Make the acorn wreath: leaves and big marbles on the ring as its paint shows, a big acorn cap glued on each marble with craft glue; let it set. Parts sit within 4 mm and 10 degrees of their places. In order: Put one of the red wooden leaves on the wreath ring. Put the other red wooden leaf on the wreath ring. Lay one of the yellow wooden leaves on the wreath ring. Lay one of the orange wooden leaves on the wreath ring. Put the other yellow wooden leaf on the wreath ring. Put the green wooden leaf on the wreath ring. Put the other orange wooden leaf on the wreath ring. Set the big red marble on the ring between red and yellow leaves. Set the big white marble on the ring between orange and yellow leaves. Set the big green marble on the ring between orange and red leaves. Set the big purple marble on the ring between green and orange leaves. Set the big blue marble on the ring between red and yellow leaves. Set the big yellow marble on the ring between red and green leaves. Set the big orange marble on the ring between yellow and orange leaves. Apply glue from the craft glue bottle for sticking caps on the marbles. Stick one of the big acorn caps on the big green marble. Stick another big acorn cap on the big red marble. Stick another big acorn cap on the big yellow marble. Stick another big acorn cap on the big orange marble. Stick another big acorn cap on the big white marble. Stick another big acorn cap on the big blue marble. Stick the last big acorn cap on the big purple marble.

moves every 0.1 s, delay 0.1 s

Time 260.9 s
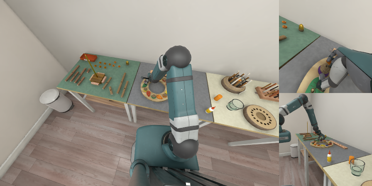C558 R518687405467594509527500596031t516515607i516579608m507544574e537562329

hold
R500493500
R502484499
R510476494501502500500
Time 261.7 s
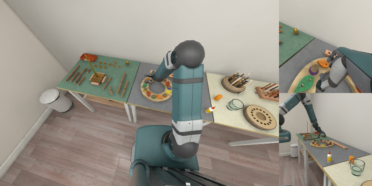C558 R528675399468594512533499594031t516515607i516579608m507544574e541552321

R544483475500509500500
R545485475500509500500
R546486474500510500500
R546486474499511500500
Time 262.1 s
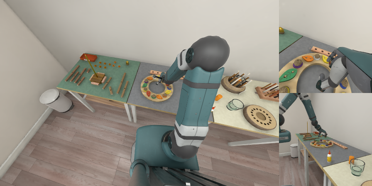C558 R545668389469594516546499589031t516515607i516579608m507544574e549544311

R546485474499511500500
R546485474500511499500
R547486474500512499500
R547486475500512500500
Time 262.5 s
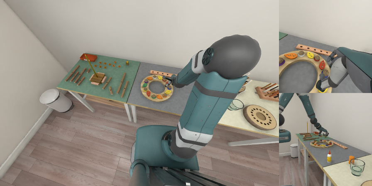C558 R564662379472594521559499581031t516515607i516579608m507544574e554538300

R547485475499513500500
R547485474499513500500
R546487474500513499500
R543489476500512499500
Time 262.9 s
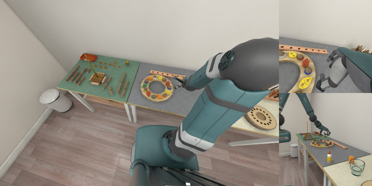C558 R582656368476594525573500568031t516515607i516579608m507544574e558534290

R538491479499510499500
R529496484499508500500
R519500490500505500500
R510502495
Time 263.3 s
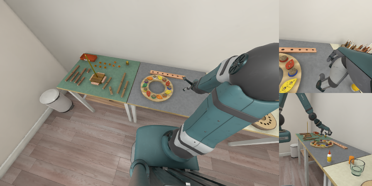C558 R595653361480594528581500558031t516515607i516579608m507544574e559532283

hold
R502500499500500500500
hold
hold
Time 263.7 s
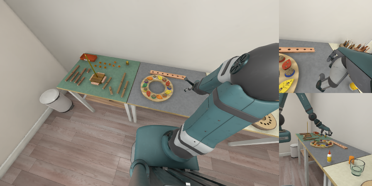C558 R597653360481594528582500557031t516515607i516579608m507544574e560532283

hold
hold
hold
hold
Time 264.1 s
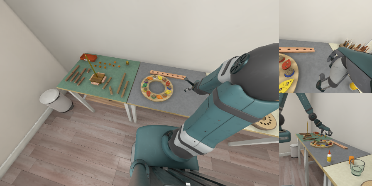C558 R597653360481594528582500557031t516515607i516579608m507544574e560532283

hold
hold
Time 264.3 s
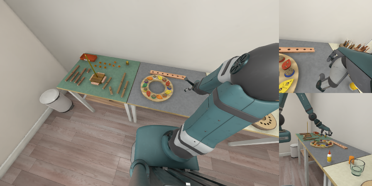C558 R597653360481594528582500557031t516515607i516579608m507544574e560532283

hold
hold
hold
hold
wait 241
done
